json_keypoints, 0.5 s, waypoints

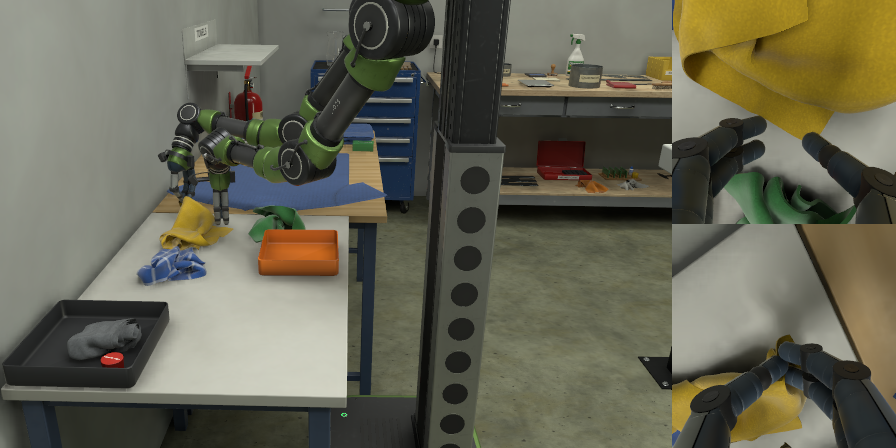R 638 -344 77, 0 0 -100, -43 -90 0, 0, tips 0 -5 145, 12 4 147, -12 5 147. L 507 -246 55, 0 0 -100, 17 -99 0, 30, tips 0 24 146, 12 -23 147, -12 -23 147. Base. Camera 180 1397 686, 0 -93 -37, -100 -1 1
{"right": {"points": [638.1, -344.3, 196.7, 642.1, -334.9, 76.8, 633.4, -352.9, 76.7], "thumb": [0.0, -5.2, 144.8], "index": [11.5, 4.3, 146.6], "middle": [-11.5, 5.0, 146.7]}, "left": {"points": [506.9, -246.4, 175.2, 511.4, -270.8, 55.1, 503.0, -221.2, 55.3], "thumb": [0.0, 24.3, 145.6], "index": [11.5, -23.0, 146.8], "middle": [-11.5, -23.2, 146.9]}, "base": [0.0, 0.0, 0.000]}

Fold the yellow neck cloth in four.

{"right": {"points": [642.9, -344.5, 198.4, 647.3, -334.8, 78.5, 638.5, -353.1, 78.4], "thumb": [0.0, 14.4, 133.8], "index": [11.5, -12.4, 138.2], "middle": [-11.5, -11.7, 138.1]}, "left": {"points": [508.1, -253.7, 172.1, 511.9, -279.1, 52.2, 504.8, -229.3, 52.0], "thumb": [0.0, 24.5, 145.9], "index": [11.5, -23.2, 147.2], "middle": [-11.5, -23.1, 147.0]}, "base": [0.0, 0.1, 0.000]}
